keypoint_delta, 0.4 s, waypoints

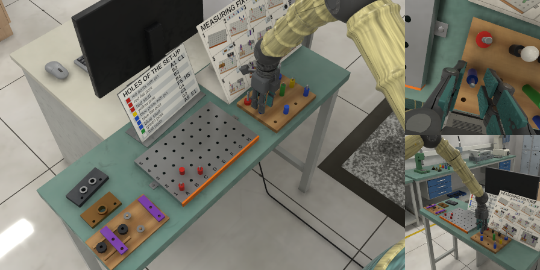R 170 1148 1019, 0 100 0, 70 0 72, 30. Camera 1212, -2 79 61, 100 3 0

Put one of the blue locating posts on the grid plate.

R499521500501500500501500500
